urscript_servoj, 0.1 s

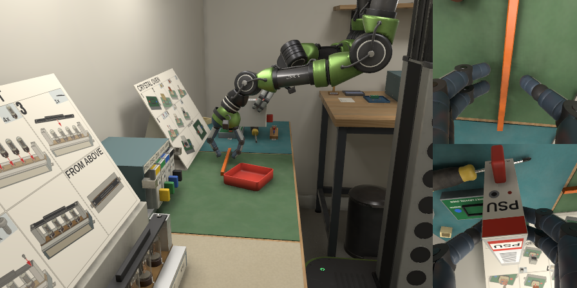R joints -39 -13 105 -49 -95 -43, 435 -100 986, 53 2 -85, -1 100 2, 28, tips 0 -23 145, 12 23 146, -12 23 146. L joints -10 1 79 -11 -42 -163, 525 154 884, 0 0 -100, 100 1 0, 34, tips 0 26 145, 12 -25 146, -12 -24 146. Torso joints 833. Base. Camera 378 1277 1286, 15 -94 -31, -99 -15 -2
servoj([-0.6722, -0.2192, 1.8301, -0.8486, -1.6614, -0.7549]) # right
rq_move(198) # right
set_thumb([0.000, -0.023, 0.145]) # right
set_index([0.012, 0.023, 0.146]) # right
set_middle([-0.012, 0.023, 0.146]) # right
servoj([-0.1818, 0.0247, 1.3828, -0.1924, -0.7275, -2.8498]) # left
rq_move(187) # left
set_thumb([0.000, 0.026, 0.145]) # left
set_index([0.012, -0.025, 0.146]) # left
set_middle([-0.012, -0.024, 0.146]) # left
set_torso([0.833])
set_base([0.000, 0.000, 0.0000])

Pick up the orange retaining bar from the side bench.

servoj([-0.6743, -0.2215, 1.8328, -0.8511, -1.6607, -0.7511]) # right
rq_move(228) # right
set_thumb([0.000, 0.010, 0.129]) # right
set_index([0.012, -0.008, 0.132]) # right
set_middle([-0.012, -0.008, 0.131]) # right
servoj([-0.1794, 0.0351, 1.3271, -0.2012, -0.6814, -2.8393]) # left
rq_move(201) # left
set_thumb([0.000, 0.022, 0.145]) # left
set_index([0.012, -0.021, 0.146]) # left
set_middle([-0.012, -0.020, 0.146]) # left
set_base([0.000, 0.000, -0.0005])
